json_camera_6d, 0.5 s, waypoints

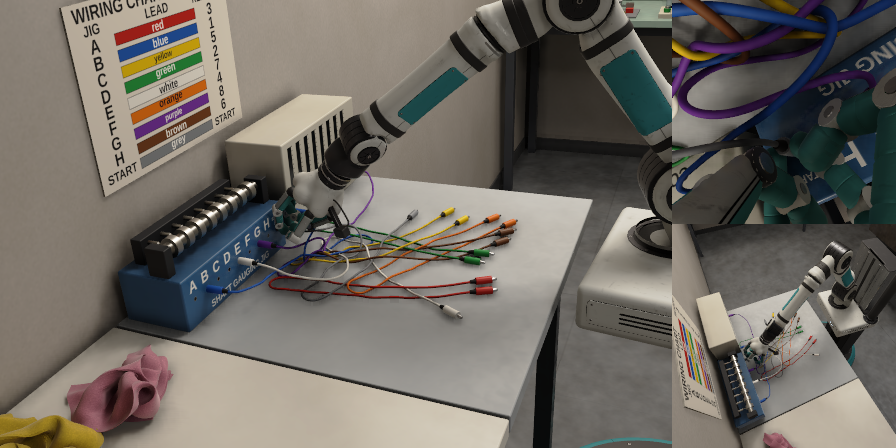R -91 10 1415, -54 61 57, -75 -66 0, 18, tips 0 28 100, 26 -8 108, 11 4 140, -11 3 140, -26 -9 108. Camera 666, -8 -90 -43
{"arm": {"position": [-0.091, 0.010, 1.415], "rotation": [-0.378, 0.428, -0.821, -0.749, -0.663, -0.001], "gripper": 0.018, "thumb": [0.000, 0.028, 0.100], "index": [0.026, -0.008, 0.108], "middle": [0.011, 0.004, 0.140], "ring": [-0.011, 0.003, 0.140], "little": [-0.026, -0.009, 0.108]}}

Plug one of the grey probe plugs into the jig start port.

{"arm": {"position": [-0.089, 0.009, 1.414], "rotation": [-0.378, 0.428, -0.821, -0.748, -0.663, -0.001], "gripper": 0.035, "thumb": [0.000, 0.028, 0.100], "index": [0.026, -0.008, 0.108], "middle": [0.017, 0.021, 0.144], "ring": [-0.018, 0.021, 0.144], "little": [-0.026, -0.009, 0.109]}}
